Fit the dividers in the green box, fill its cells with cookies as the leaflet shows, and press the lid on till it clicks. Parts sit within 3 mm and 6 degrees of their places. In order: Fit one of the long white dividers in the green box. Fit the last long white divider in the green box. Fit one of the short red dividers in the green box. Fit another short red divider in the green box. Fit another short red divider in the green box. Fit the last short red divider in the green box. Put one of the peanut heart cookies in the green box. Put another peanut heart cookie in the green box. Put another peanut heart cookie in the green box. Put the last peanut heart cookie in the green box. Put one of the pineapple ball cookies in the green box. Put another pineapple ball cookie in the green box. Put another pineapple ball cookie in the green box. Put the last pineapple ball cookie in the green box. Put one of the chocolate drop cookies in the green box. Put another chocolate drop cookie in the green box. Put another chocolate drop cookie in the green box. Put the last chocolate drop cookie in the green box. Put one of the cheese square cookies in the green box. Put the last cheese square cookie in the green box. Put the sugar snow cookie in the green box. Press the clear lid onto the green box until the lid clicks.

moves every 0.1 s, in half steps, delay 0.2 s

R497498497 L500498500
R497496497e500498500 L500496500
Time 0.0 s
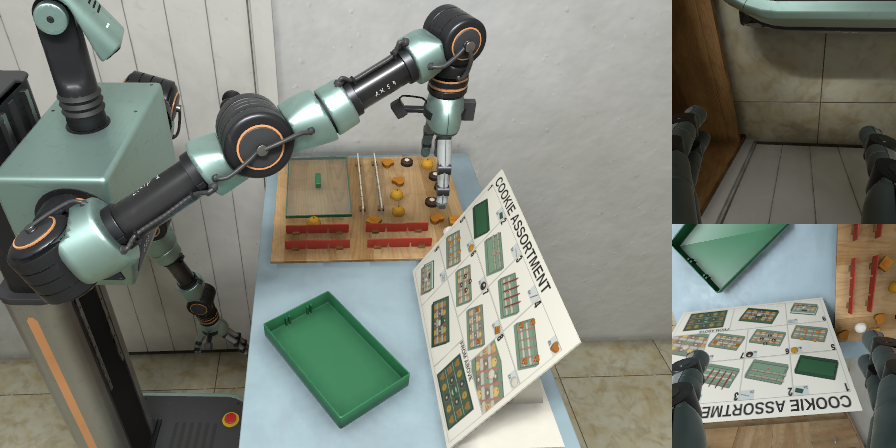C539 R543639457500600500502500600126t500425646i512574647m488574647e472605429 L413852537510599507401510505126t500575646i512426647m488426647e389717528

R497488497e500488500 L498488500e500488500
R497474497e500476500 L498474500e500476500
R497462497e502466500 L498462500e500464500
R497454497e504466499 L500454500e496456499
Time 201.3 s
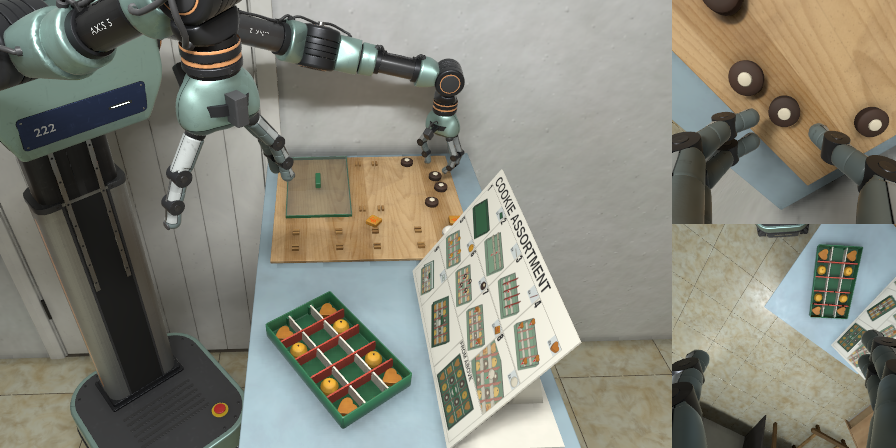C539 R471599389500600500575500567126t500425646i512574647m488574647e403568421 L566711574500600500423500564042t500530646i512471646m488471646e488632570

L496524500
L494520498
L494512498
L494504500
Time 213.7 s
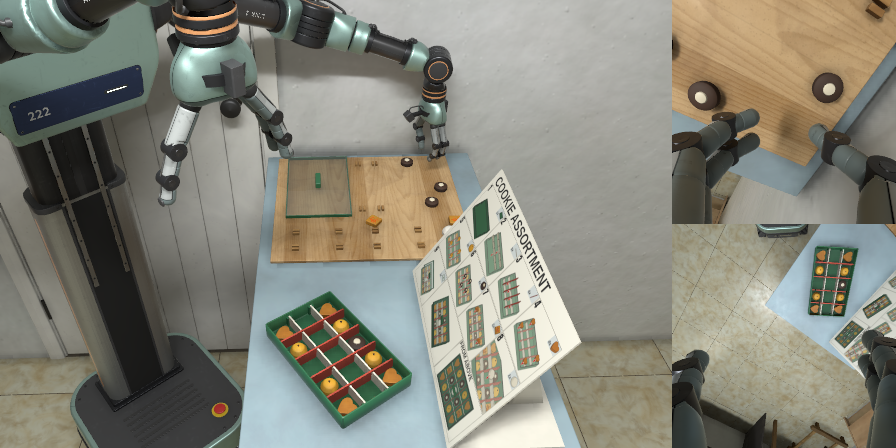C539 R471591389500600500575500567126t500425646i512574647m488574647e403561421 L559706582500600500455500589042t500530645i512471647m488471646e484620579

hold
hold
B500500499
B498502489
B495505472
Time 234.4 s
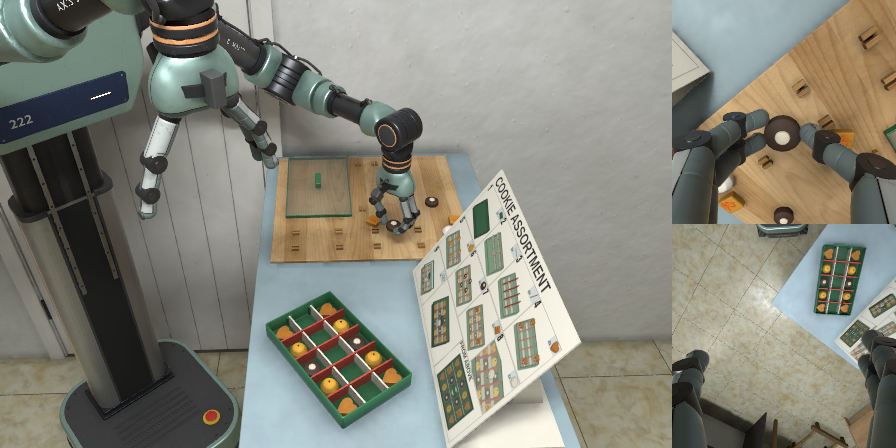C539 R467591383500600500574500567126t500425646i512574647m488574647e399561415 L527706498500600500422500563027t500522646i512479647m488477647e469648555

L440496396
L442496398
L442498398
L440498396
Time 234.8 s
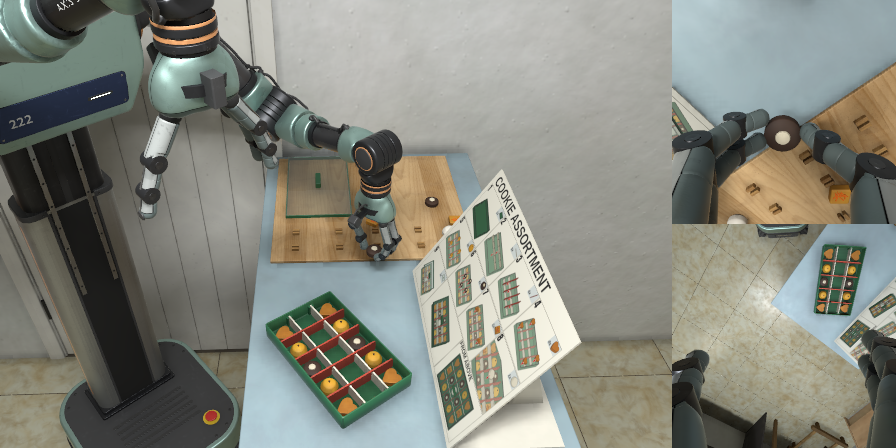C539 R467591383500600500574500567126t500425646i512574647m488574647e399561415 L517705480500600500422500563027t500523646i512479647m488477647e462659536

L440498398
L442498400t500499499
L440498398
L442500400
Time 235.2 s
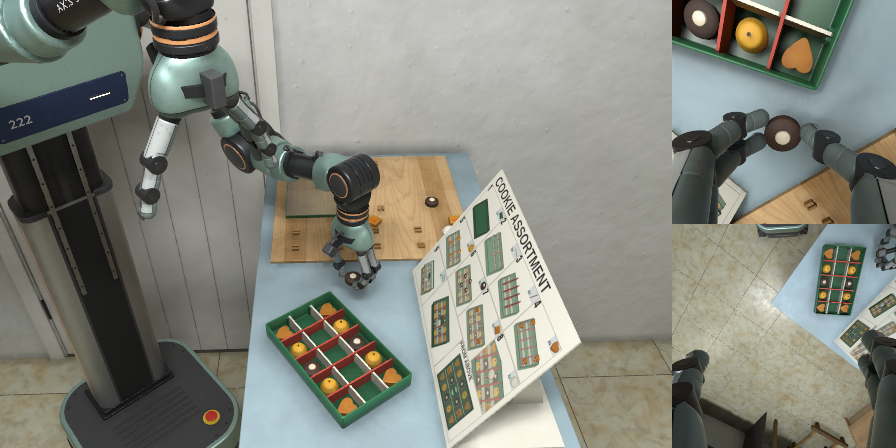C539 R467591383500600500574500567126t500425646i512574647m488574647e399561415 L505706458500600500422500563027t500523646i512479647m488477647e451664515

L444502402
L453508418
L466512443
L479510469
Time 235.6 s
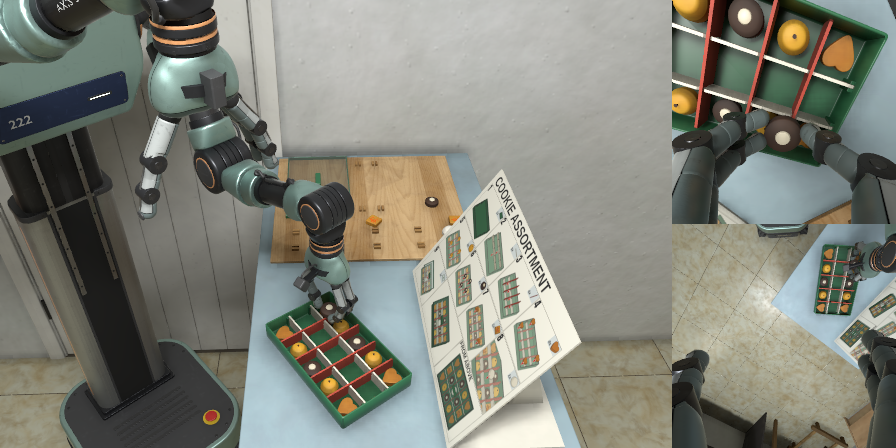C539 R467591383500600500574500567126t500425646i512574647m488574647e399561415 L494707439500600500422499563027t500523645i512479647m488478647e442663497

hold
hold
hold
hold
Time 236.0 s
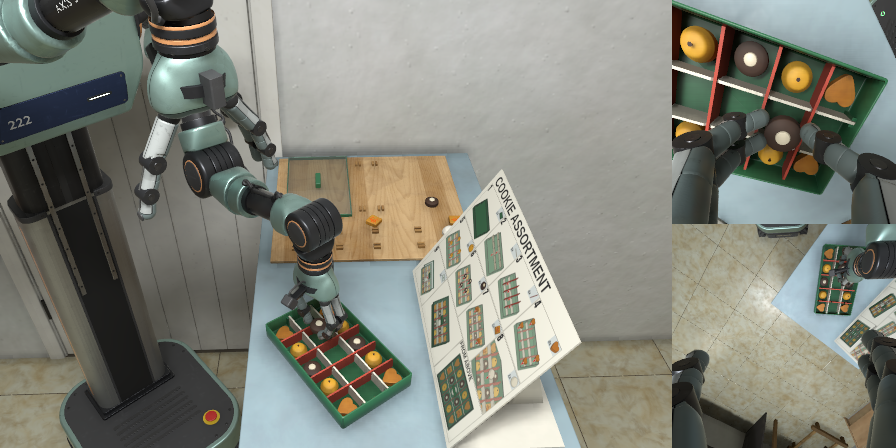C539 R467591383500600500574500567126t500425646i512574647m488574647e399561415 L492708435500600500422500563027t500523645i512479647m488478647e440662494

R492500502
L500500502
hold
L500500502
hold
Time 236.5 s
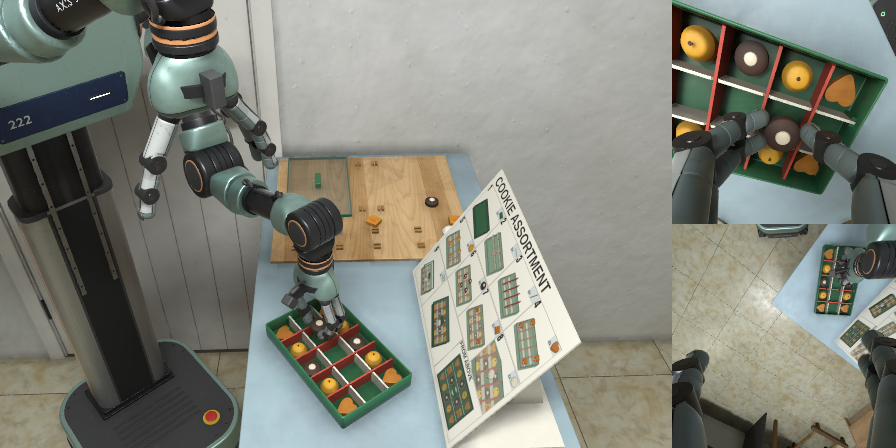C539 R467591383500600500574500567126t500425646i512574647m488574647e399561415 L492708435500600500422500563027t500523645i512479647m488478647e440662494

hold
L498508502
L498516502
L498518502
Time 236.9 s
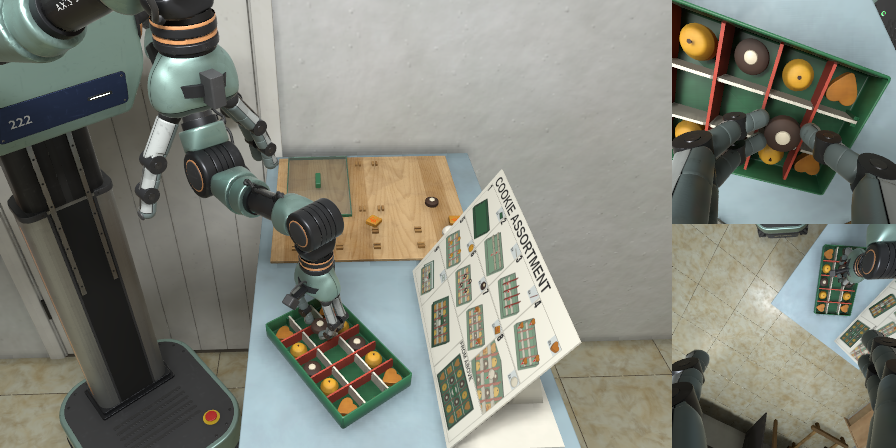C539 R467591383500600500574500567126t500425646i512574647m488574647e399561415 L492709435500600500422500563027t500523645i512479647m488478647e440662495

L498512500m500501500
Lt500499500
Lt500501500i500499500m500499500
Lt500503500i500497500m500498500
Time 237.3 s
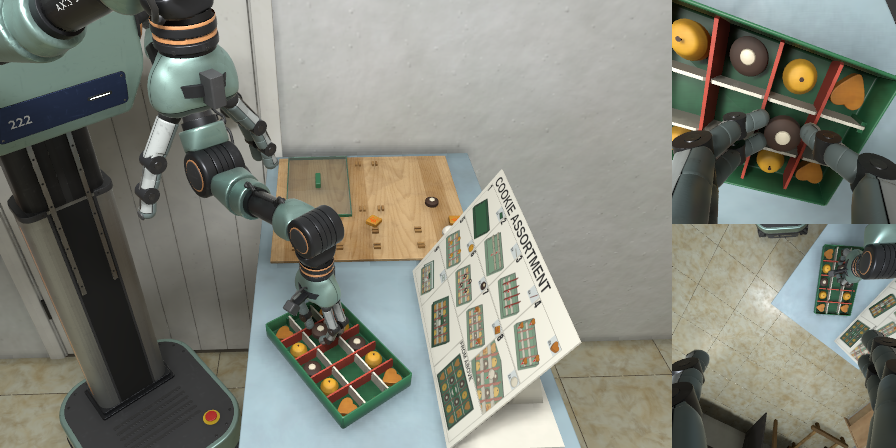C539 R467591383500600500574500567126t500425646i512574647m488574647e399561415 L492712435500600500422500563027t500523645i512479647m488477647e440662495

Lt500504500i500496500m500496500
Lt500506500i500493500m500495500
L498498502t500508500i500490500m500492500
hold
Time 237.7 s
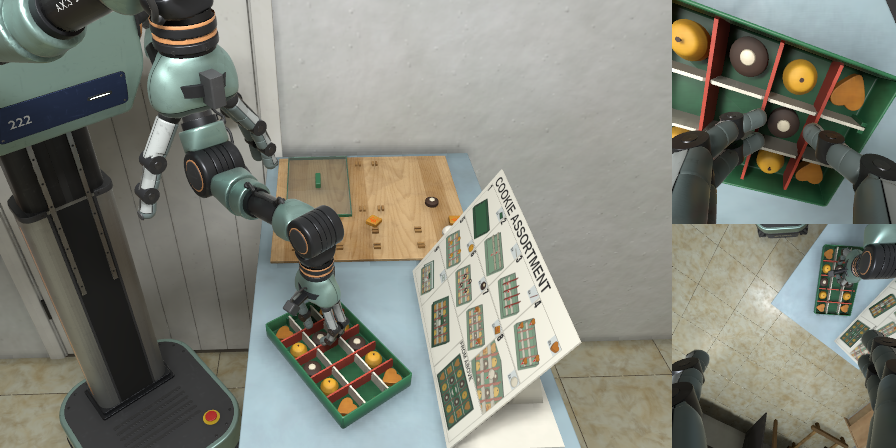C539 R467591383500600500574500567126t500425646i512574647m488574647e399561415 L492712435500600500422500563037t500528646i512474647m488474647e440662495

Lm500494500
Lt500502500m500496499
Lm500499500
hold
